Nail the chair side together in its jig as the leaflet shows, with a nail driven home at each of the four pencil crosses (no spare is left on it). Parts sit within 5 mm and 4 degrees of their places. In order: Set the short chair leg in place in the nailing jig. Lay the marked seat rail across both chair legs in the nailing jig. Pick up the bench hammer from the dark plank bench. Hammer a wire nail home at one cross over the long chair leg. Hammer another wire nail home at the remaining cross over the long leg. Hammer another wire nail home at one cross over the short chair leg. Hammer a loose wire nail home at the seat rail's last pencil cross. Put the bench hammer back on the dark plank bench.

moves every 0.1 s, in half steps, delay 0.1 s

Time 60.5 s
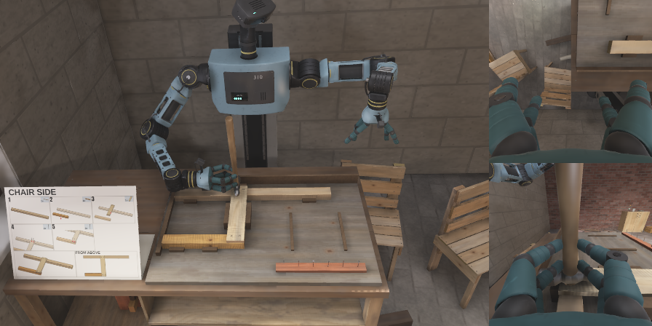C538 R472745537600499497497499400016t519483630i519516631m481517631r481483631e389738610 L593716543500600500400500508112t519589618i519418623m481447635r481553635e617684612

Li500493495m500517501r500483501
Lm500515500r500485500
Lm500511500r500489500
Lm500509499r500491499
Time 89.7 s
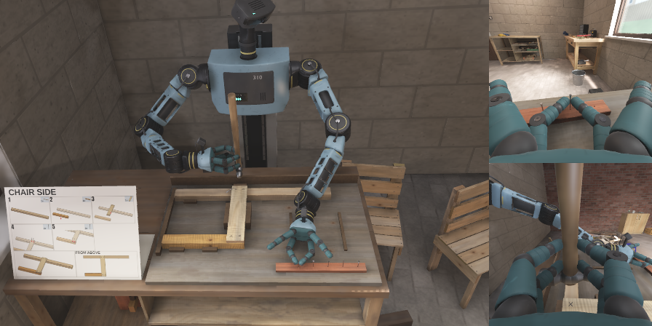C538 R476723537600499497497500400016t519483630i519516630m481516631r481483631e386732606 L520755452476511403403500524112t519591617i519409617m481491631r481508631e571714565

Ri499464477m499463476r499538477 L489448559500524500500e571462516
Ri499464477m499463476r499538477 L484464589499536502500
Ri499464477m499463476r499538477 L481480615499544502500
Ri499464477m499463476r499538477 L477488628499550502500
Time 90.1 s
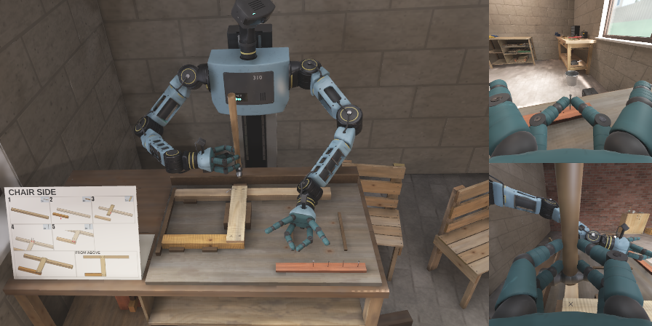C538 R475723537600499497497500400016t519483630i519516630m481516631r481483631e386733606 L519747461465511407406499535112t519591617i519409617m481491631r481508631e581709567

Ri499464477m499463476r499538477 L475492634498554499500
Ri499464477m499463476r499538477 L474494635498554499500e568496559
Ri499464477m499463476r499538477 L474494635498554499500e556486551
Ri499464477m499463476r499538477 L471494636499554502500e546470539
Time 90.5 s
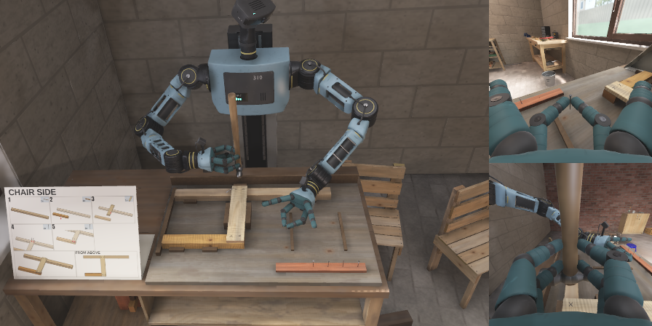C538 R476723537600499497497500400016t519483630i519516630m481516631r481483631e386733606 L513745487436510424423500564112t519591617i519409617m481491631r481508631e599708580

Ri499464477m499463476r499538477 L469496637500556500500
Ri499464477m499463476r499538477 L469496637502556501500
Ri499464477m499463476r499538477 L472498637502556501500
Ri499464477m499463476r499538477 L471498636502556501500
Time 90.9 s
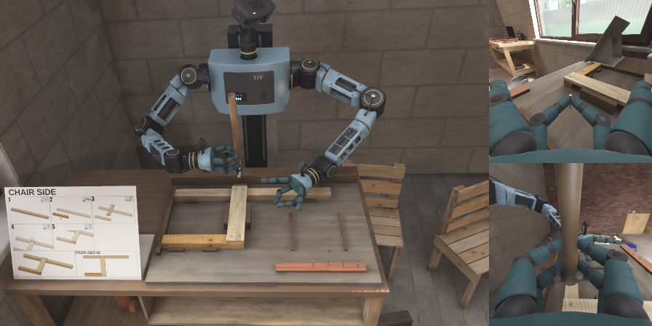C538 R476723537600499497497500400016t519483630i519516630m481516631r481483631e386732606 L509744508417509444444500583112t519591616i519409617m481491631r481508631e603702584

Ri499464477m499463476r499538477 L469498631500554500500
Ri499464477m499463476r499538477 L466498623500552500500
Ri499464477m499463476r499538477 L452502596501542498500
Ri499464477m499463476r499538477 L438506566501530498500
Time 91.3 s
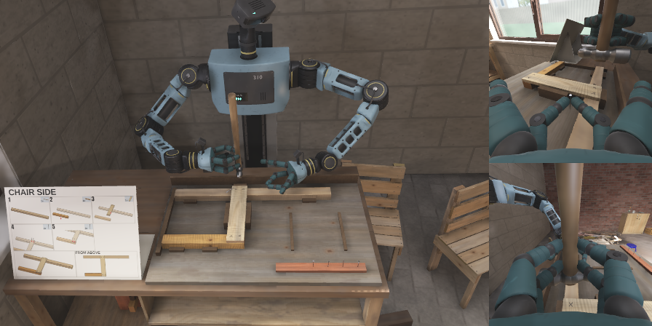C538 R476723537600499497497500400016t519483630i519516630m481516631r481483631e386732606 L502744533403509476476500597112t519591617i519409617m481491631r481508631e605696585

Ri499464477m499463476r499538477 L424508530501518498500
Ri499464477m499463476r499538477 L417510508
Ri499464477m499463476r499538477 L422508496
Ri499464477m499463476r499538477 L434508494
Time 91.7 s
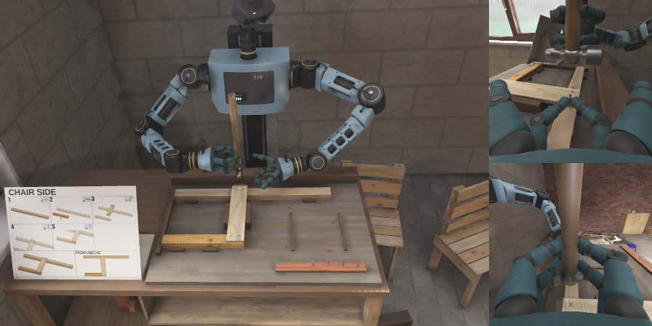C538 R476723537600499497497500400016t519483630i519516630m481516631r481483631e386732606 L491745539401509486486499599112t519591617i519409617m481491631r481508631e600698579

Ri499464477m499463476r499538477 L454504495
Ri499464477m499463476r499538477 L472502499e480506483
Ri499464477m499463476r499538477 L486500501
Ri499464477m499463476r499538477
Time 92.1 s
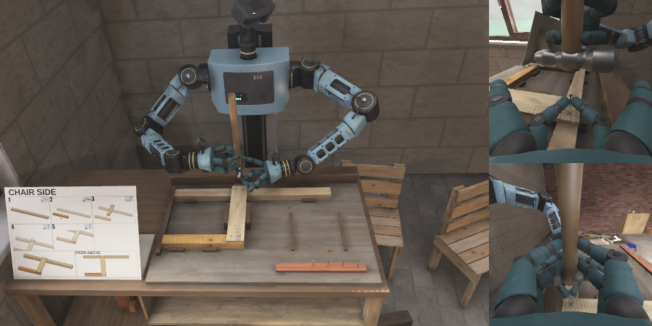C538 R476723537600499497497500400016t519483630i519516630m481516631r481483631e386732606 L481746537401510487486499599112t519591617i519409617m481491631r481508631e594701574

Ri499464477m499463476r499538477
Ri499464477m499463476r499538477
Ri499464477m499463476r499538477
Ri499464477m499463476r499538477
R502498501i499464477m499463476r499538477 L502500501
R503500503i499464477m499463476r499538477 L502502501498500499500
R506502502i499464477m499463476r499538477 L500506500498500496500
R510504503i499464477m499463476r499538477 L499508502500500494500
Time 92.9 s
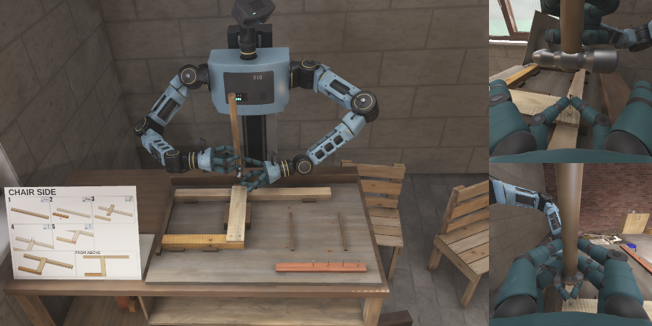C538 R476724537600499497497500400016t519483630i519516630m481516631r481483631e386733606 L480747537401510486486500599112t519591617i519409617m481491631r481508631e593701574

R511506502i498464477m499463476r498538477 L499510502
R511506502i498464477m499463476r498538477 L499510502500500497500
R509504502i498464477m498463476r498538477 L500508503500500497500
R506502502i498464477m498463476r498538477 L500506503
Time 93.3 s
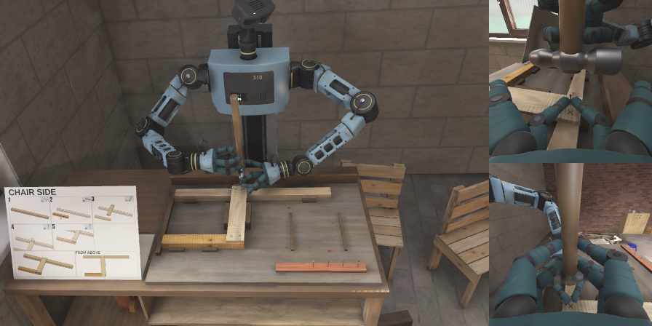C538 R478725537600499497497500400016t519483630i519516630m481516631r481483631e387734606 L480748537402512486486500599112t519591617i519409617m481491631r481508631e593701573

Ri498464477m498463476r498538477
Ri498464477m498463476r498538477
Ri498464477m498463476r498538477
Ri498464477m498463476r498538477
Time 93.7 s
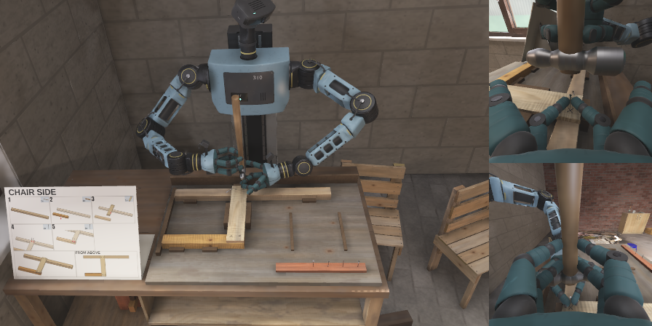C538 R478726537600499497497500400016t519483630i519516630m481516631r481483631e387734606 L480749537402513486486500599112t519591617i519409617m481491631r481508631e593701573

Ri498464477m498463476r498538477
Ri498464477m498463476r498538477
Ri498464477m498463476r498538477
R502498504i498464477m498463476r498538477
R500504506i498464477m498463476r498538477
R502510507i498464477m498463476r498538477
R502508507i498464477m498463476r498538477
R502514504i498464477m498463476r498538477
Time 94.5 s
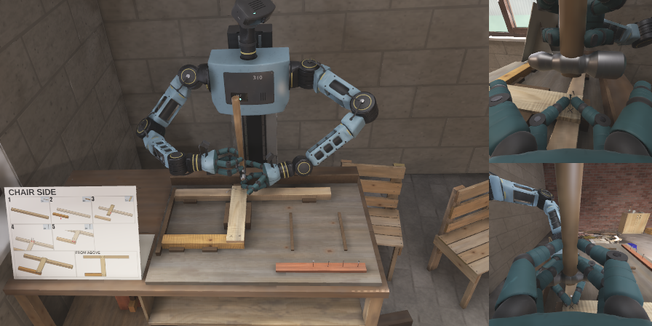C538 R479727537600499497497500400016t519483630i519516630m481516631r481483631e387734606 L480749537402513486486500599112t519591617i519409617m481491631r481508631e593701573

R500558500i498464477m498463476r498538477
R498592496i498464477m498463476r498538477e523524507
R500534494i498464477m498463476r498538477e510506495
R498446493i498464477m498463476r498538477
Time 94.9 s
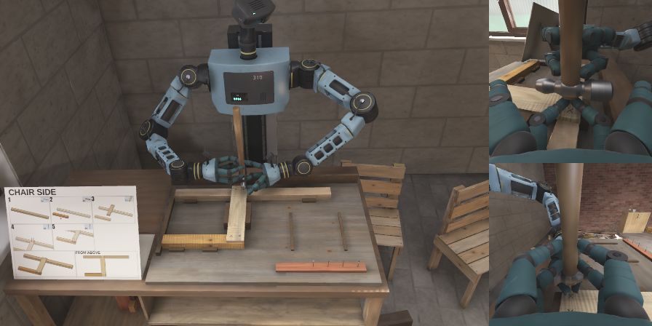C538 R478737537600498497497500400016t519483630i519516630m481516631r481483631e389737607 L480749537402513486486500599112t519591617i519409617m481491631r481508631e593701573

R500426497i498464477m498463476r498538477
R498446499i498464477m498463476r498538477 Lm500502499
Ri498464477m498463476r498538477
Ri498464477m498463476r498538477 Lm500501500r500500499
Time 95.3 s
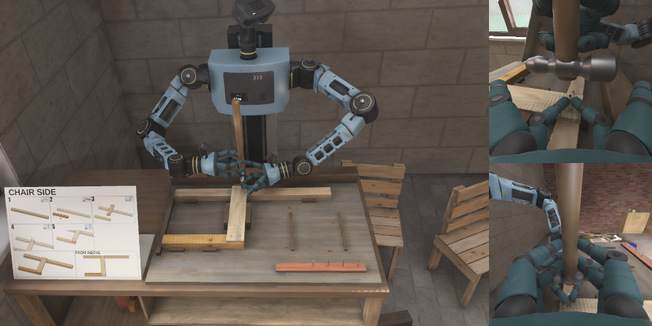C538 R478727536600500497497500400016t519483630i519516630m481516631r481483631e388734605 L480749537402513486486500599112t519591617i519409617m481492631r481508631e593701573

Ri498464477m498463476r498538477 Lm500501500
R500498503i498464477m498463476r498538477
R500504506i498464477m498463476r498538477
R500512506i498464477m498463476r498538477 Lm500502499
R502522507i498464477m498463476r498538477
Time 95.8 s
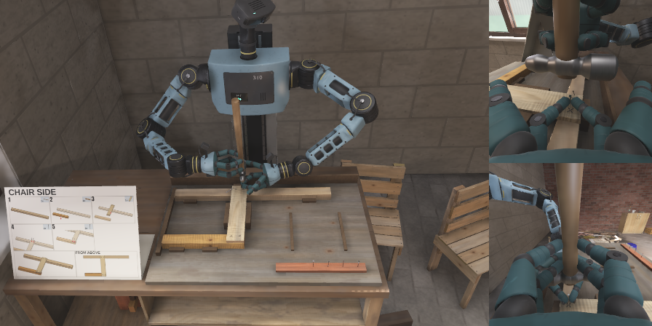C538 R478728536600499497497500400016t519483630i519516630m481516631r481483631e388734605 L480749537402513486486500599112t519591617i519409617m481492631r481509631e593701573

R502530507i498464477m498463476r498538477
R502530507i498464477m498463476r498538477 Lm500502499
R502526507i498464477m498463476r498538477
R502518504i498464477m498463476r498538477
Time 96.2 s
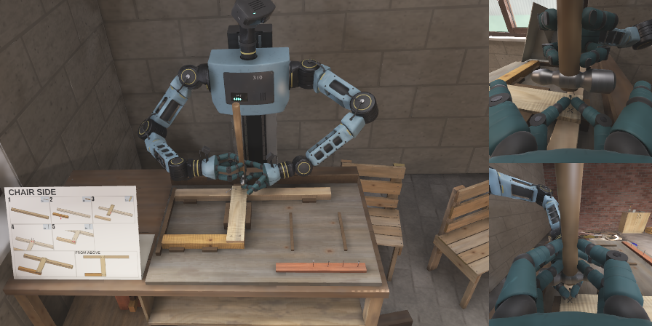C538 R478733536600499497497500400016t519483630i519516630m481516631r481483631e389736607 L480749537402513486486500599112t519591617i519409617m481492631r481509631e593701573

R500512503i498464477m498463476r498538477 Lm500501499
Ri498464477m498463476r498538477 Lr500499500
Ri498464477m498463476r498538477
Ri498464477m498463476r498538477 Lm500501500
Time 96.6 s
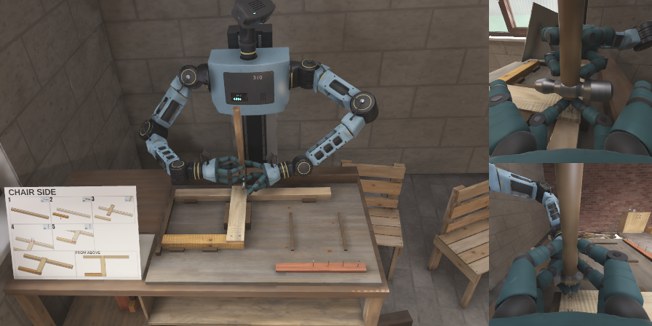C538 R478736537600499497497500400016t519483630i519516630m481516631r481483631e389737607 L480749537402513486486500599112t519591617i519409617m481492631r481508631e593701573

Ri498464477m498463476r498538477
Ri498464477m498463476r498538477
Ri498464477m498463476r498538477 Lm500501501
R500498503i498464477m498463476r498538477
R500500503i498464477m498463476r498538477 Lm500502500
R500502503i498464477m498463476r498538477 Lm500502499
Ri498464477m498463476r498538477 Lm500502498
R500500503i498464477m498463476r498538476 Lm500502497
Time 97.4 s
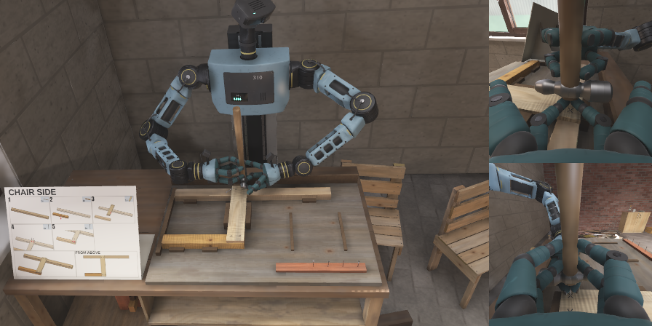C538 R478736537600499497497500400016t519483630i519516630m481516631r481483631e389737607 L480749537402513486486500599112t519591617i519409617m481492632r481508631e593701573

Ri498464477m498463476r498538476 Lr500499501
Ri498464477m498463476r498538477 Lm500501498
Ri498464477m498463476r498538477 Lm500501499
Ri498464477m498463476r498538477 Lm500501501
Ri498464477m498463476r498538477 Lm500501502r500498499
Ri498464477m498463476r498538477 Lm500503502r500498498
R500500503i498464477m498463476r498538477 Lr500499498
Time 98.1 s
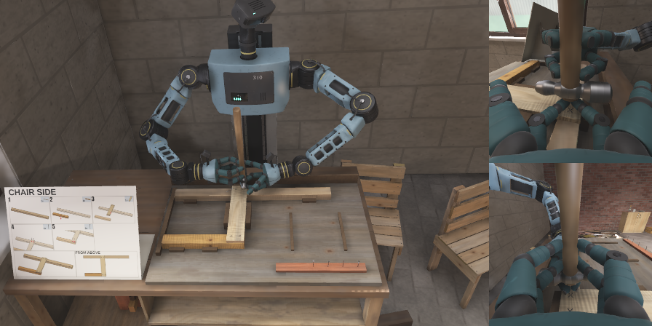C538 R478736537600499497497500400016t519483630i519516630m481517631r481483631e390737607 L480749537402513486486500599112t519591617i519409617m481492631r481508632e593701573

Ri498464477m498463476r498538477 Lr500501498
Ri498464477m498463476r498538477 Lm500502499
R502500501i498464477m498463476r498538476 Lm500501498
Ri498464477m498463476r498538476 Lm500498499r500499500
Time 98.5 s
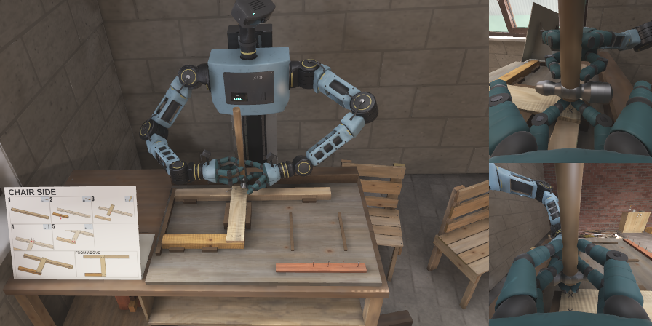C538 R478736537600499497497500400016t519483630i519516630m481516631r481483631e390737607 L480749537402513486486500599112t519591617i519409617m481493632r481509630e593701573

Ri498464477m498463476r498538476 Lm500496499r500499501
R499502502i498464477m498463476r498538477 Lm500496499
Ri498464477m498463476r498538477 Lm500499499
Ri498464477m498463476r498538477 Lm500502500
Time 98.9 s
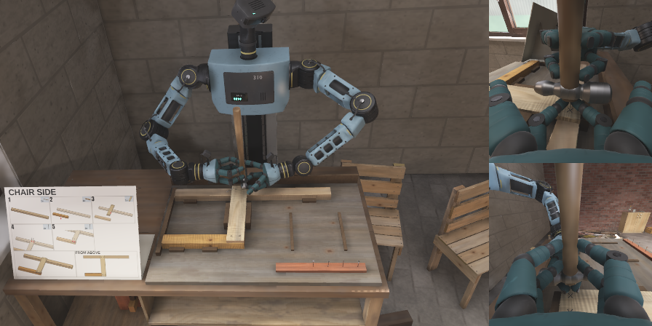C538 R479736537600499497497500400016t519483630i519516630m481517631r481483631e390737607 L480749537402513486486500599112t519591617i519409617m481490631r481508631e593701573

R500500503i498464477m498463476r498538477
Ri498464477m498463476r498538477
R500498503i498464477m498463476r498538477
R499494502i498464477m498463476r498538477 Lm500501500
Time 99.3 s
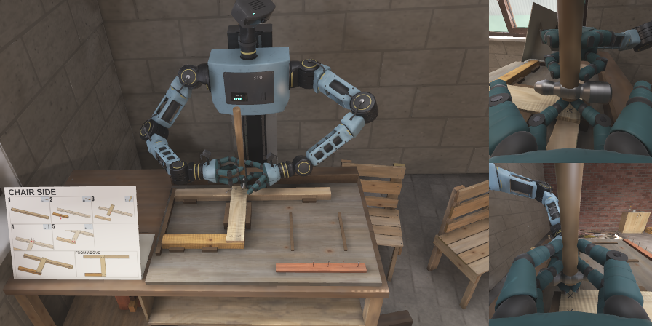C538 R479736537600499497497500400016t519483630i519516630m481517631r481483631e390737607 L480749537402513486486500599112t519591617i519409617m481491631r481508631e593701573

R499488502i498464477m498463476r498538476
R500480503i498464477m498463476r498538476
R500462503i498464477m498463476r498538477
R500450503i498464477m498463476r498538477
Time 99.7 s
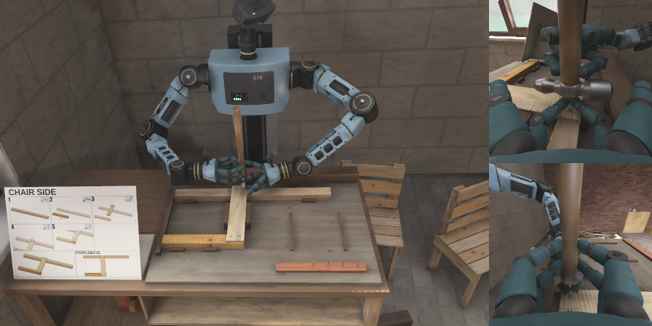C538 R478735537600499497497500400016t519483630i519516630m481517631r481483631e389737607 L480749537402513486486500599112t519591617i519409617m481491631r481508631e593701573

R500448503i498464477m498463476r498538477
R499456504i498464477m498463476r498538476e489482491
R500470503i498464477m498463476r498538476
Ri498464477m498463476r498538477
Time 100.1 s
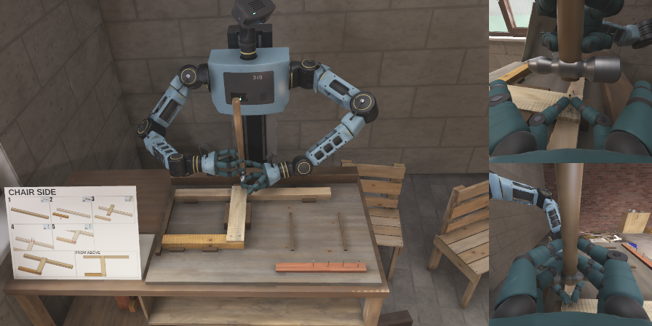C538 R478727537600500497497500400016t519483630i519516630m481516631r481483631e388734606 L480749537402513486486500599112t519591617i519409617m481491631r481508631e593701573

R500494503i498464477m498463476r498538477
Ri498464477m498463476r498538477
Ri498464477m498463476r498538477
Ri498464477m498463476r498538476
Ri498464477m498463476r498538476
Ri498464477m498463476r498538477 L502498501
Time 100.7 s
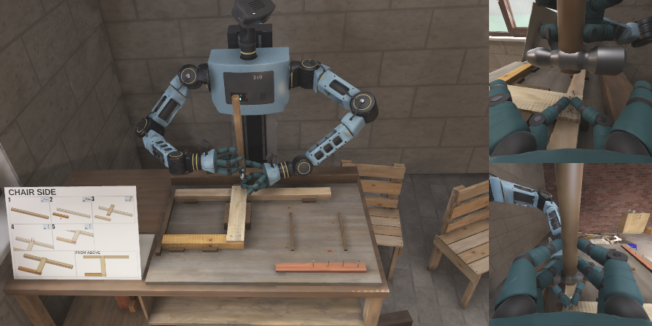C538 R478725537600499497497500400016t519483630i519516630m481516631r481483631e387733605 L480749537402513486486500599112t519591617i519409617m481491631r481508631e593701573

Ri498464477m498463476r498538477 L500496503497500500500
Ri498464477m498463476r498538477 L500496503493500499500
Rt501523488i498464477m498463476r498538477 L499498504492500501500
Ri498464477m498463476r498538476 L499500504492500501500
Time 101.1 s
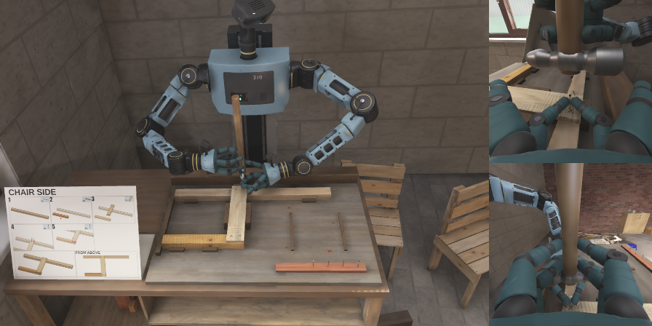C538 R478725537600499497497500400016t519483630i519516630m481516631r481483631e387733605 L480749537402513486486502599112t519591617i519409617m481491631r481508631e593701573

Ri498464477m498463476r498538476
Rt500523488i498464477m498463476r498538476 L500502503
Ri498464477m498463476r498538476
Ri498464477m498463476r498538476
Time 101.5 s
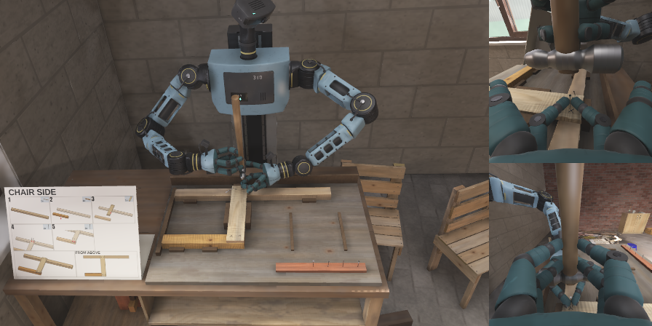C538 R478725537600499497497500400016t520484630i519516630m481516631r481483631e387733605 L480749537402512486486505599112t519591617i519409617m481491631r481508631e593702574

Ri498464477m498463476r498538476
Ri498464477m498463476r498538476
Ri498464477m498463476r498538476
R500498503i498464477m498463476r498538476
R502504504i498464477m498463476r498538477
R503510505i498464477m498463476r498538477
R503510505i498464477m498463476r498538476
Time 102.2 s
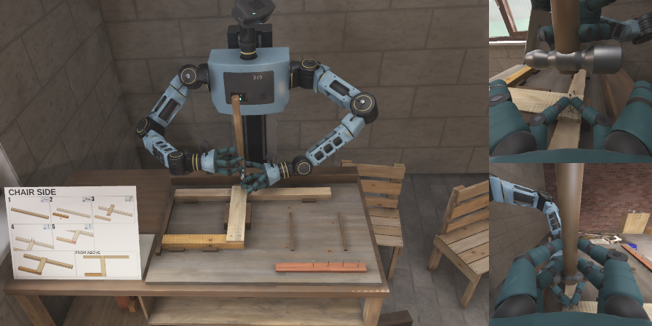C538 R479726537600499497497500400016t519484630i519516630m481516631r481483631e387734606 L480749537402512486486505599112t519591617i519409617m481491631r481508631e593702574

R502514504i498464477m498463476r498538476
R497558500i498464477m498463476r498538477
R497592497i498464477m498463476r498538477
R495534496i498464477m498463476r498538477
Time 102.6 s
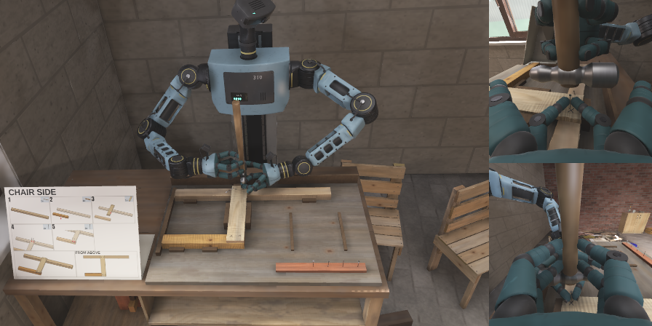C538 R478735537600499497497500400016t519484630i519516630m481516631r481483631e389737607 L480749537402512486486505599112t519591617i519409617m481491631r481508631e593702574

R495446496i498464477m498463476r498538476e488480487
R496426499i498464477m498463476r498538477
R497448500i498464477m498463476r498538477
Ri498464477m498463476r498538477
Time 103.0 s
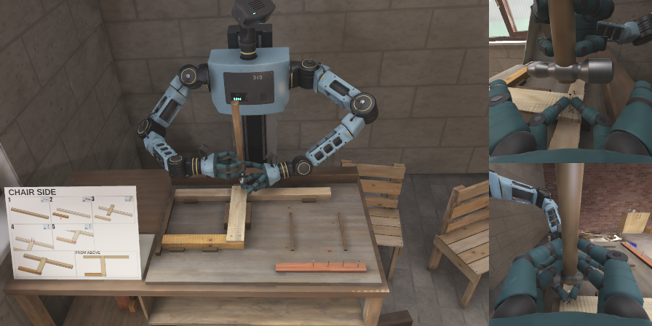C538 R478728536600500497497500400016t519484630i519516630m481516631r481483631e387734605 L480749537402512486486505599112t519591617i519409617m481491631r481508631e593702574

R500492503i498464477m498463476r498538477
Ri498464477m498463476r498538477
Ri498464477m498463476r498538477
Ri498464477m498463476r498538477
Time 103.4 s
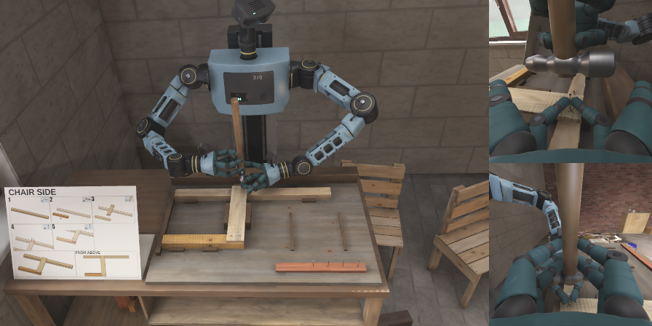C538 R478727536600499497497500400016t519484630i519516630m481516631r481483631e387734605 L480749537402512486486505599112t519591617i519409617m481491631r481508631e593702574

R503498505i498464477m498463476r498538477
R507498511i498464477m498463476r498538477
R505498512i498464477m498463476r498538477
R503498508i498464477m498463476r498538477
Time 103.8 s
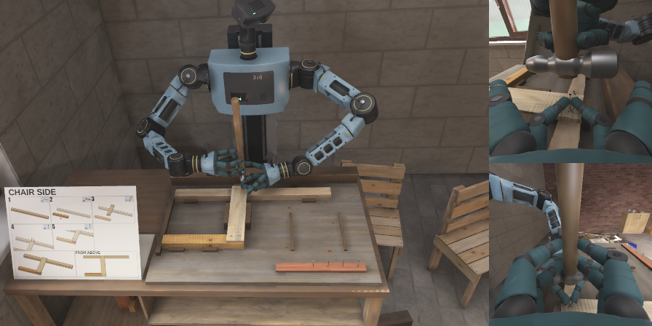C538 R478727537600499497497500400016t519484630i519516630m481516631r481483631e387734606 L480749537402512486486505599112t519591617i519409617m481491631r481508631e593702574

R500530503i498464477m498463476r498538477
R498584499i498464477m498463476r498538477
R498572496i498464477m498463476r498538477
R498484496i498464477m498463476r498538477
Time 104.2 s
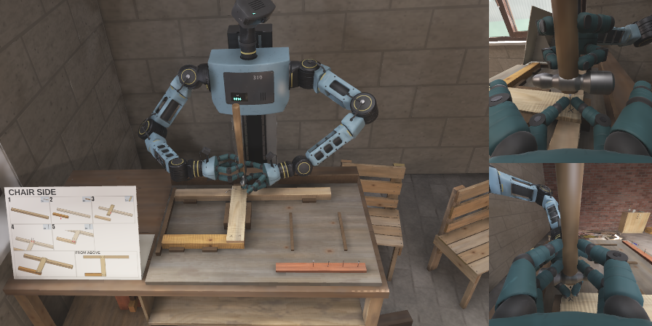C538 R478736537600499497497500400016t519484630i519516630m481516631r481483631e389736607 L480749537402512486486505599112t519591617i519409617m481491631r481508631e593702574

R498430496i498464477m498463476r498538477
R498434499i498464477m498463476r498538477 Lm500502499
Ri498464477m498463476r498538477
Ri498464477m498463476r498538477 Lm500501500
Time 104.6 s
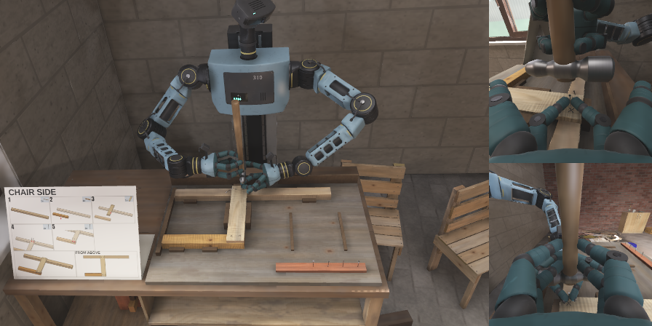C538 R478728536600500497497500400016t519484630i519516630m481516631r481483631e388735606 L480749537402512486486505599112t519591617i519409617m481491631r481508631e593702574

R500494503i498464477m498463476r498538476 Lm500501500
Ri498464477m498463476r498538476
Ri498464477m498463476r498538477 Lm500502499
R499464504500500494500i498464477m498463476r498538477e494490495
R495404506499500483500t500523489i498464477m498463476r498538476e491484492
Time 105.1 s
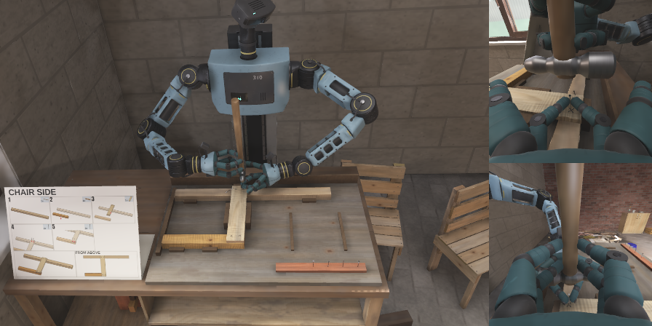C538 R478727536600499497497500400016t519484630i519516630m481516631r481483631e388735605 L480749537402512486486505599112t519591617i519409617m481492631r481508631e593702574

R496460507499500489500i498464477m498463476r498538476e498496499 Lm500502499
R506626505499500510500i498464477m498463476r498538477e521528513
R509642505i498464477m498463476r498538477
R499460504501500496500i498464477m498462476r498538477 Lr500498501
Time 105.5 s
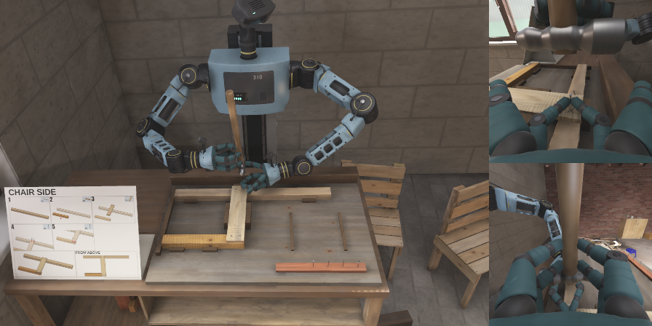C538 R478726536600496497497499400016t519484630i519516630m481516631r481483631e388735606 L480749537402512486486505599112t519591617i519409617m481492631r481508631e593702574

R495394503499500489500i498464477m498463476r498538477 Lm500501500
R503546505499500507500i498464477m498462476r498538477e507508501 Lr500497500
R506606505i498464477m498463476r498538476 Lm500500501r500497499
R497454503501500493500i498464477m498463476r498538476 Lr500498497
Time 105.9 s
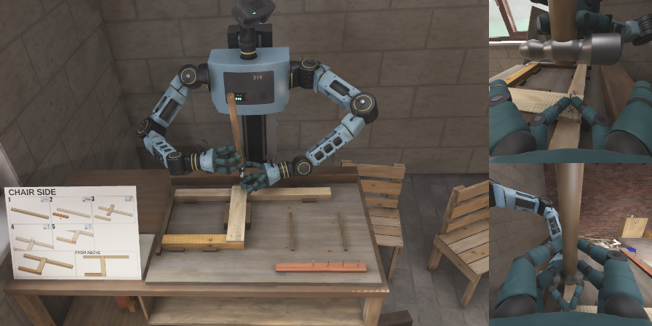C538 R478727536600496497497499400016t519484630i519516630m481516631r481483631e388735606 L480749537402512486486505599112t519591617i519409617m481492631r481508632e593702574

R495394503499500489500i498464477m498463476r498538476 Lr500500498
R503548505499500507500i498464477m498462476r498538477e507506501
R506606505501498511500i498464477m498462476r498538477
R497454503501498493500i498464477m498463476r498538476 Lm500501499r500500501
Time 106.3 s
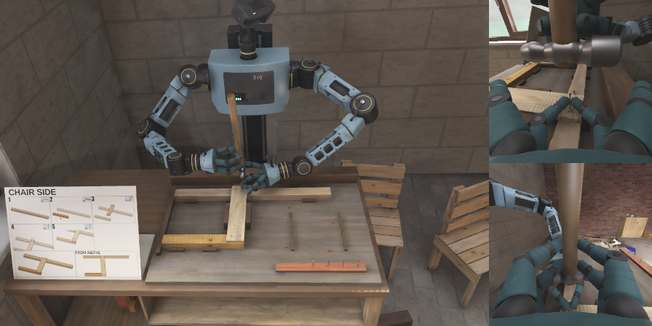C538 R478728536600497497497499400016t519484630i519516630m481516631r481483631e388735606 L480749537402512486486505599112t519591617i519409617m481491632r481508630e593702574

R495394503i498464477m498463476r498538476 Lm500501498
R503546505499500507500i498464477m498462476r498538476e506506502 Lr500500502
R506604505i498464477m498462476r498538477e512516508
R497452503501500493500i498464477m498462476r498538477e492490493 Lm500500501r500499500
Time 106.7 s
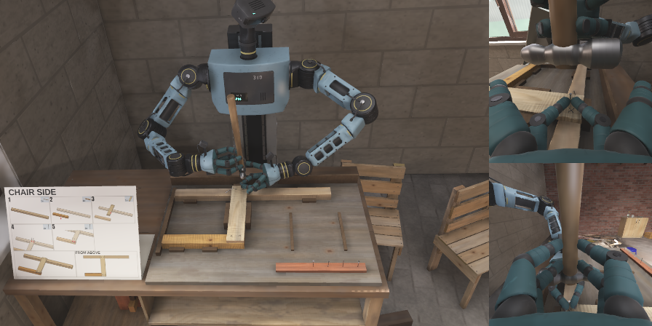C538 R478728536600496497497499400016t519484630i519516630m481516631r481483631e389736606 L480749537402512486486505599112t519591617i519409617m481492631r481509632e593702574

R495394503499500489500i498464477m498463476r498538476 Lm500500501r500499499
R502546504500500506500i498464477m498463476r498538476 Lr500498498
R506604505i498464477m498463476r498538476 Lr500500498
R497452503501500493500i498464477m498462476r498538476e497492495 Lr500499498
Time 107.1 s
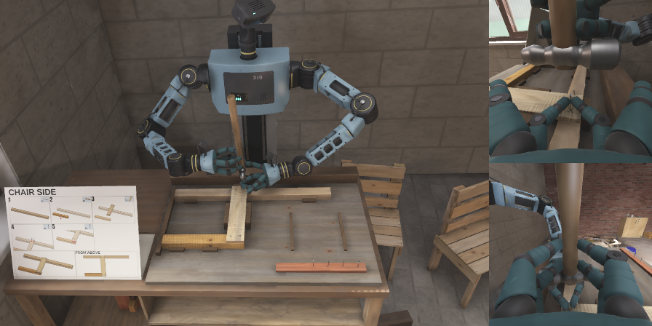C538 R478728536600497497497499400016t519484630i519516630m481516631r481483631e388735606 L480749537402512486486505599112t519591617i519409617m481492631r481508632e593702574

R495396503499500489500i498464477m498463476r498538476 Lm500501499r500500499
R503546503499500507500i498464477m498462476r498538477 Lr500500501
R506604505500500513500i498464477m498462476r498538476
R497450503501500493500i498464477m498462476r498538476e497492495
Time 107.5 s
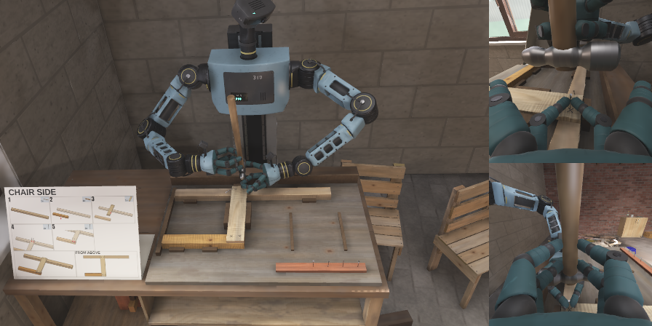C538 R478729536600497497497499400016t519484630i519516630m481516631r481483631e389736606 L480749537402512486486505599112t519591617i519409617m481492631r481508630e593702574

R493398505499500489500i498463477m498463476r498538476e485478490
R503546503500500506500i498464477m498462476r498538476e507506498
R506604505i498464477m498462476r498538476 Lr500499499
R497450503500498494500i498464477m498462476r498538476
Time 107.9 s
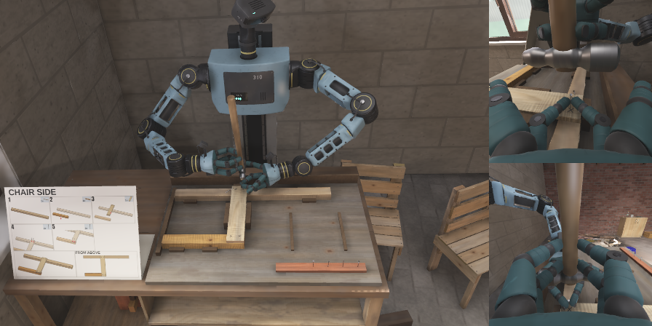C538 R478729536600497497497499400016t519484630i519516630m481516631r481483631e389736606 L480749537402512486486505599112t519591617i519409617m481492631r481509632e593702574

R493398505i498463477m498463476r498538476 Lm500500501
R503546503499500507500i498464477m498463476r498538476e510508501
R506602505501500511500i498464477m498462476r498538476e515518507 Lr500499500
R497450503501500493500i498464477m499462476r498538476e494490495
